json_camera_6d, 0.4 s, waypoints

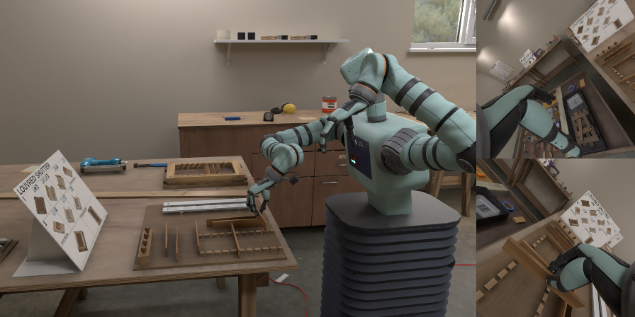R 64 169 1291, 0 96 28, -99 3 -13, 1, tips 12 31 104, 21 44 106, 5 46 105. L 243 -32 978, 1 96 28, 89 -14 44, 81, tips 13 10 103, 18 -89 104, 3 -90 105. Base. Camera 1441, 0 -96 -28
{"right": {"position": [0.064, 0.169, 1.291], "rotation": [0.131, 0.273, -0.953, -0.991, 0.032, -0.126], "gripper": 0.001, "thumb": [0.012, 0.031, 0.104], "index": [0.021, 0.044, 0.106], "middle": [0.005, 0.046, 0.105]}, "left": {"position": [0.243, -0.032, 0.978], "rotation": [-0.462, -0.247, 0.852, 0.887, -0.136, 0.441], "gripper": 0.081, "thumb": [0.013, 0.010, 0.103], "index": [0.018, -0.089, 0.104], "middle": [0.003, -0.090, 0.105]}, "base": [0.000, 0.000, 0.000]}

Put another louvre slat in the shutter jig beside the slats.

{"right": {"position": [-0.035, 0.126, 1.410], "rotation": [0.103, 0.258, -0.961, -0.986, -0.098, -0.132], "gripper": 0.000, "thumb": [0.015, 0.044, 0.100], "index": [0.019, 0.038, 0.103], "middle": [0.005, 0.041, 0.103]}, "left": {"position": [0.242, -0.032, 0.978], "rotation": [-0.462, -0.246, 0.852, 0.887, -0.135, 0.441], "gripper": 0.081, "thumb": [0.013, 0.010, 0.103], "index": [0.018, -0.089, 0.104], "middle": [0.003, -0.090, 0.105]}, "base": [0.000, 0.000, 0.000]}
